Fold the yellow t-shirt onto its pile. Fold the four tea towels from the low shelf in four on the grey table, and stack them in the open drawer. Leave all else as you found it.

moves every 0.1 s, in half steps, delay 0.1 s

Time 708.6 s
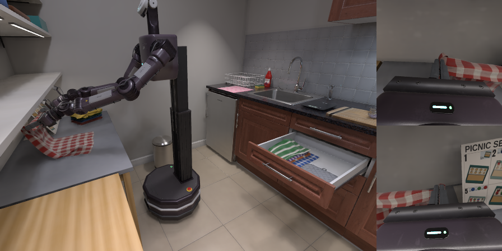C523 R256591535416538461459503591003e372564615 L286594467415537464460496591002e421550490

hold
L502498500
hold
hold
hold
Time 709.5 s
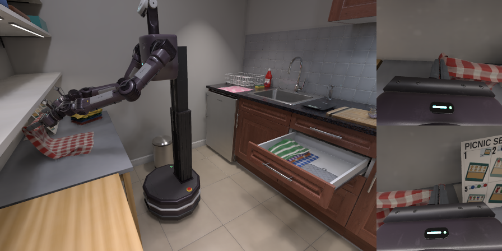C523 R258593536416539461459504591003e373565616 L288595468415538464459496591002e423551489

R536524521503500495500 L538520520504500493500
R542528523504500493500 L543526525504500493500
R545534526504500491500 L547530524504500491500
R545534526504500491500 L547532524504500491500
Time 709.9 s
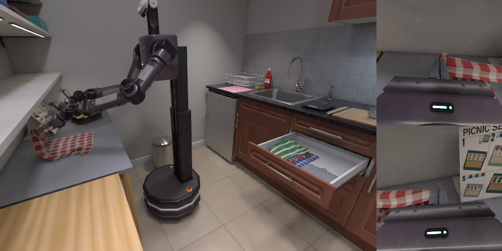C523 R266599541419544462459503591003e378568621 L296601474417544465459496591002e429554486

R546536524504500491500e518508525 L547532524504500491500
R544536523504500491500 L547532524502500490500
R546536524504500491500 L546532524502500490500
R546536522504500491500 L546534522504500491500
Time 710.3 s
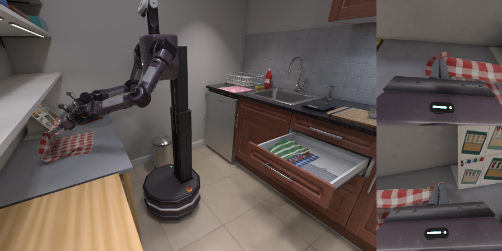C523 R276608546422551464459503591003e384571628 L306608479421551466459497591002e436558484

R546536522502500490500 L546534522504502491500
R546536522502500490500 L546534522504502491500
R546536522504498491500 L548536521504500491500e522508495
R547536520504498491500 L546536522504500491500
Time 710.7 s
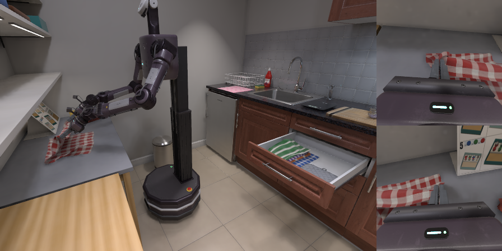C523 R286616551426558465459504591003e390573633 L316616484425558469459496591002e443562484

R545536520504500491500 L545536520504500491500
R545538520504500491500 L546536522504500491500
R547536520504500491500 L545536520504500491500
R544536521504500493500 L543536519504500493500
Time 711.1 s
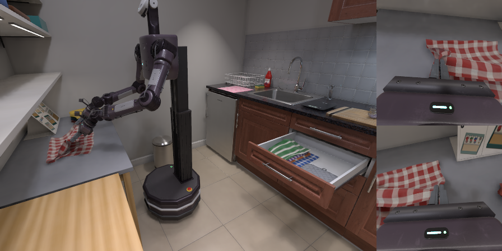C523 R295625556431564466459504591003e396574638 L326625489429564471459496591002e449564483

R537530518504500493500 L537530516502502492500
R530524512503500495500 L530524514501502494500
R522518510501500496500 L520518509503500495500
R515512506501500496500 L515512506
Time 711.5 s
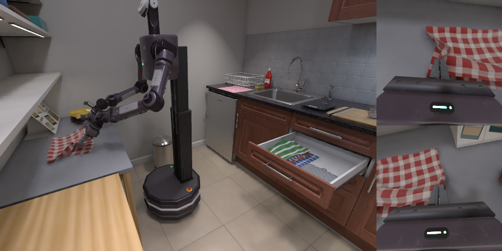C523 R303631559434568468459503591003e400575641 L333632492433569472459496591002e453565484

R507504504 L507504504
R504500501 L504502501
hold
R502498500
hold
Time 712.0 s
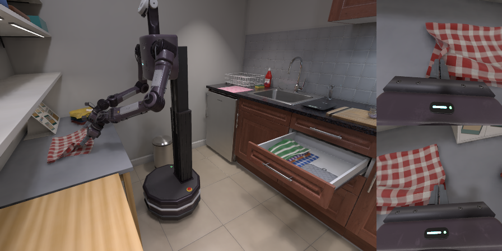C523 R304633560435569468459503591003e401575641 L335633493433569473459496591002e454566484

hold
R504500501 L508508502500500498500
R505504503 L512520503
R507506504500500498500 L514526503500500498500
R507504504 L514524503500500498500e495500503
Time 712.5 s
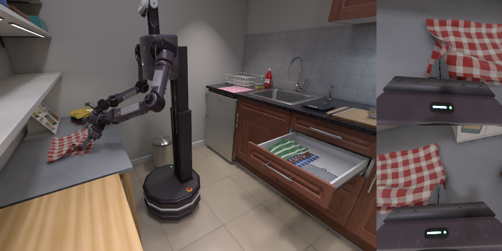C523 R305634560436569468459504591003e401575642 L336636493434570473459496591002e454566485

R508504502 L512522503501500496500
R508504502 L510518502
R506504501502500499500 L507516504
R503502503 L506510501
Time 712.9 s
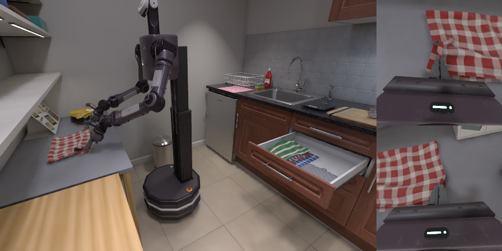C523 R306635561436570468459504591003e402575642 L338641494436572473458497591002e454567486

R503502503 L504506501
R503504503 L504508501
R504504501 L502508500
R504502501 L504506501
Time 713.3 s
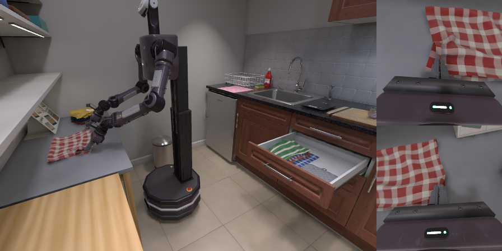C523 R306636561437571469459503591003e402575642 L338643494436572473459497591002e454567487

R506502501 L508502502
R507504504 L513502505
R509506504 L517502506
R509506504 L517502506500502498500
